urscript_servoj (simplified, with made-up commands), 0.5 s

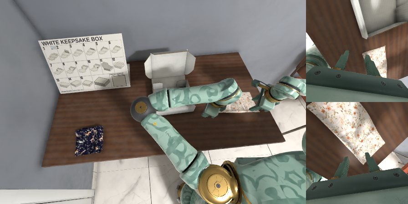R joints 115 31 -86 121 -130 112 -10, 489 -83 84, 20 2 -98, 88 -45 17, 47. L joints 120 47 -80 133 -124 122 108, 442 172 125, 17 2 -99, 88 -44 14, 47. Torso joints 141. Base. Camera 121 408 764, 50 2 -87, -1 -100 -2
right: servoj([2.0123, 0.5337, -1.5033, 2.1038, -2.2772, 1.9625, -0.1768])
right: rq_move(145)
left: servoj([2.0933, 0.8241, -1.4023, 2.3236, -2.1722, 2.1210, 1.8885])
left: rq_move(147)
set_torso([0.141])
set_base([0.000, 0.000, 0.0000])

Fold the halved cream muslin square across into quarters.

right: servoj([1.9764, 0.3645, -1.4772, 1.9045, -2.2766, 2.0296, 0.0593])
left: servoj([2.1651, 1.0647, -1.4360, 2.3471, -2.0592, 2.1305, 1.3778])
left: rq_move(140)
